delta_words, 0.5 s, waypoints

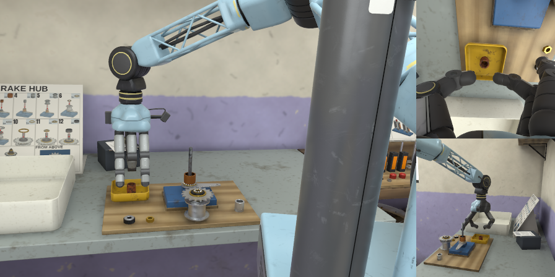R -192 358 953, 0 100 0, 23 0 -97, 29, tips 0 -29 158, 30 101 173, 0 23 160, -30 110 169. Camera 453, 1 27 96, 100 -4 0

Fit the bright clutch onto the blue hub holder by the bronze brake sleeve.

R right 58 up 95 near 9 tipaway 0 open 6t500499500i500523484m500504500r500514488
